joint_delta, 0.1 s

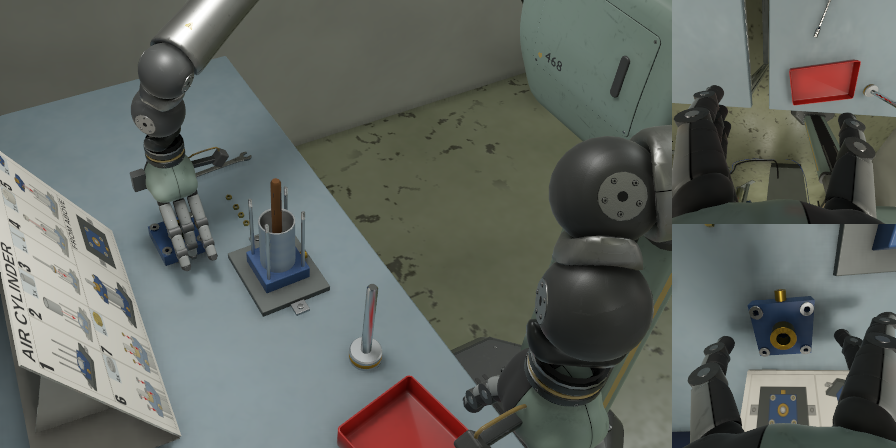R joints 97 30 -124 67 -64 17 39, 640 -298 53, 0 0 -100, -1 100 0, 119, tips 0 -70 145, 23 98 133, 0 67 147, -23 102 129. L joints -33 139 32 91 -77 39 -148, 537 401 340, 0 0 -100, 0 -100 0, 126, tips 0 76 145, 23 -74 147, 0 -74 147, -23 -74 147. Torso joints 815. Base. Camera 866 606 996, -35 -60 -72, -88 47 4

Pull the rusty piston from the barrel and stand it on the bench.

R550515511526458518482482t500510500i500504496m500490500r500500500 B500500500
